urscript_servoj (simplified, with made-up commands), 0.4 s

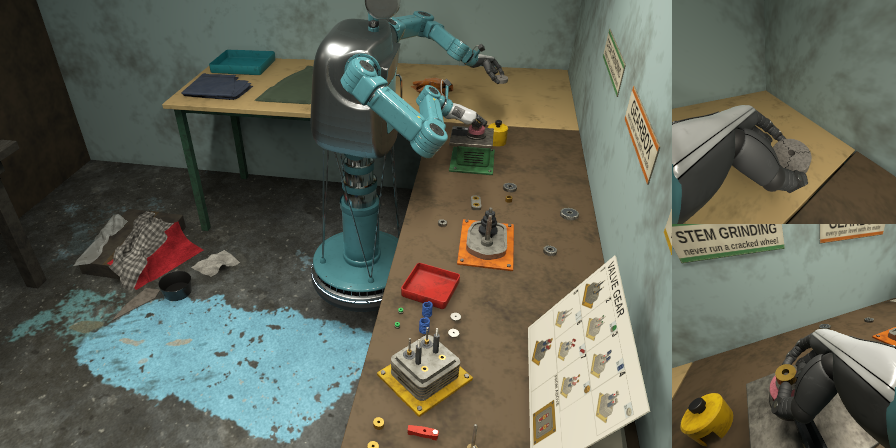R joints 64 22 -90 127 -2 -99 150, 454 5 156, 49 59 -64, 77 -64 0, 12, tips 11 29 102, 19 68 110, 7 45 63. L joints 73 73 -80 129 20 -83 151, 521 356 198, 67 -22 -71, -32 -95 -1, 35, tips 17 -12 125, 15 -79 125, 7 -45 63. Torso joints 307. Base. Camera 458 -1973 1086, -23 78 -58, 97 24 -5
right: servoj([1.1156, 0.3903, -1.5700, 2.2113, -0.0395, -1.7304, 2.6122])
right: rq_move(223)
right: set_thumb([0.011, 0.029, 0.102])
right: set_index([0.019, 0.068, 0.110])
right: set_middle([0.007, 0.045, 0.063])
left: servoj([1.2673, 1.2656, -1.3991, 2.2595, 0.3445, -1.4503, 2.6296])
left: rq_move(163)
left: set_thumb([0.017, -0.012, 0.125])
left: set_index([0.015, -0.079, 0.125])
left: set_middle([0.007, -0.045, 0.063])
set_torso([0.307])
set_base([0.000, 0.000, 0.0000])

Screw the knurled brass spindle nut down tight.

right: servoj([1.1072, 0.3721, -1.5668, 2.1942, -0.0478, -1.7654, 2.6232])
right: rq_move(255)
right: set_thumb([0.022, 0.047, 0.097])
right: set_index([0.023, 0.044, 0.094])
left: servoj([1.2673, 1.2660, -1.3988, 2.2619, 0.3442, -1.4519, 2.6301])
left: rq_move(203)
left: set_thumb([0.017, -0.032, 0.122])
left: set_index([0.017, -0.060, 0.122])
left: set_middle([0.007, -0.045, 0.062])
set_base([0.000, 0.000, -0.0002])
